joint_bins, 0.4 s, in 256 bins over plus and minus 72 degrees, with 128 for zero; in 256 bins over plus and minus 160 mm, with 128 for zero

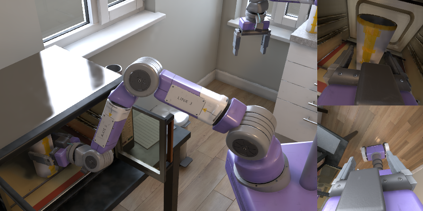R joints -33 39 -2 74 -16 78 37, 470 36 357, 0 0 -100, 0 -100 0, 94. L joints 54 47 -33 99 -17 -67 23, 245 779 169, 53 83 -18, 84 -54 0, 94. Torso joints 235. Camera -653 502 980, 80 -9 -60, -12 -99 0

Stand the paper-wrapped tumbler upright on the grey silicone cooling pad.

128 128 128 128 128 128 128 255 129 131 129 118 128 135 130 255 128
